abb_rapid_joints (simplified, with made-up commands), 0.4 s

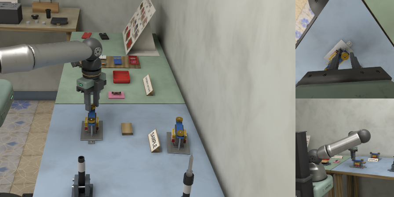R joints 71 70 92 113 109 -83 -99, 488 -116 83, 0 1 -100, 65 76 1, 33. Torso joints 501. Base. Camera 521 -1329 746, 13 88 -46, 99 -11 6
MoveAbsJ [71.0,69.9,91.5,112.5,109.3,-83.5,-98.9], v10, fine, tool0;
g_MoveTo 33.4;
Set_torso [501.3];
Set_base [0.0,0.0,0.0];

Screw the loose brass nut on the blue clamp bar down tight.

MoveAbsJ [71.0,69.8,91.4,112.5,109.4,-83.3,-98.5], v10, fine, tool0;
g_MoveTo 0.4;
Set_base [0.0,-0.1,0.0];
